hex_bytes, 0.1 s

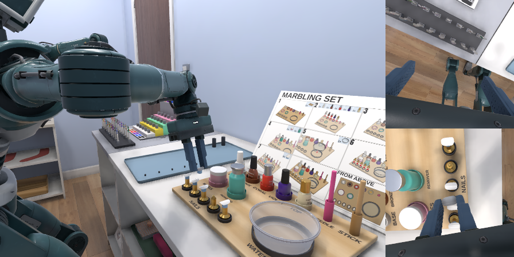R 10 230 560, 18 96 -21, -78 1 -63, 23. L -410 72 1093, 0 100 0, 67 0 -74, 110. Base. Camera 335, 0 23 97, 100 1 0

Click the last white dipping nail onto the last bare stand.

8B981587E7E5811881FFF800800800800800800000800800800
